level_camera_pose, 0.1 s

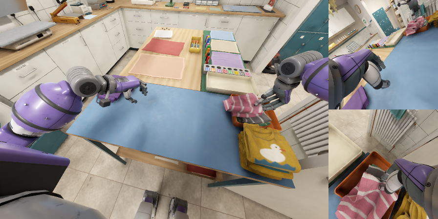R 464 417 339, -36 93 5, 92 36 -12, 0, tips 15 36 124, 22 49 125, 6 48 125, -13 47 122. L -112 368 346, 19 97 18, -71 26 -66, 40, tips 15 -19 124, 21 -74 125, 4 -74 125, -13 -75 122. Base. Camera 500, 0 80 60, 100 0 0
R616604335464593505592536488000t500500500i500500500m500500500r500500500 L472592336519597518429526434040t500500500i500500500m500500500r500500500 B500500500

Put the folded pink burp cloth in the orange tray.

R619605334465594504593535488000t503525490i497484493m500492496r500501500
